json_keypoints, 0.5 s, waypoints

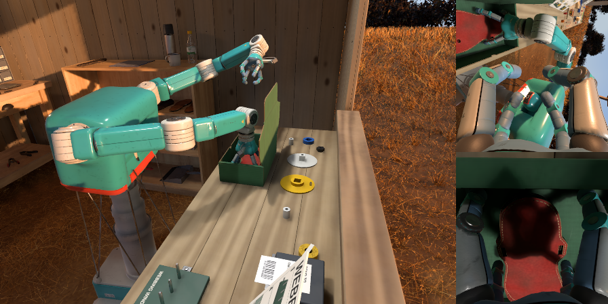R 542 29 828, 0 0 -100, -61 80 0, 126, tips 0 -73 123, 72 0 123, 0 72 124, -73 0 124. L 535 251 1132, -12 -85 -51, 65 -45 61, 40, tips 0 27 123, 27 0 123, 0 -27 123, -26 0 123. Base. Camera 660 -960 1401, -17 88 -45, 98 17 -5
{"right": {"points": [541.6, 29.0, 948.1, 586.2, -28.8, 828.1, 497.6, 87.5, 828.2], "thumb": [0.0, -72.8, 123.0], "index": [72.5, 0.0, 122.7], "middle": [0.0, 72.4, 123.6], "ring": [-72.9, 0.0, 123.6]}, "left": {"points": [549.1, 353.8, 1192.3, 554.3, 237.6, 1150.1, 515.1, 264.9, 1113.3], "thumb": [0.0, 26.8, 123.5], "index": [26.8, 0.0, 123.4], "middle": [0.0, -26.8, 123.4], "ring": [-26.3, 0.0, 123.4]}, "base": [0.0, 0.0, 0.000]}

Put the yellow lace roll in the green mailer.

{"right": {"points": [537.5, 25.9, 1027.9, 580.1, -33.2, 907.8, 495.5, 85.9, 908.1], "thumb": [0.0, -67.8, 123.0], "index": [67.5, 0.0, 122.7], "middle": [0.0, 68.4, 122.6], "ring": [-68.9, 0.0, 122.6]}, "left": {"points": [549.1, 353.8, 1192.4, 554.3, 237.6, 1150.1, 515.1, 264.9, 1113.3], "thumb": [0.0, 26.3, 123.6], "index": [26.7, 0.0, 123.5], "middle": [0.0, -26.7, 123.5], "ring": [-26.7, 0.0, 123.5]}, "base": [-0.2, 0.0, 0.000]}
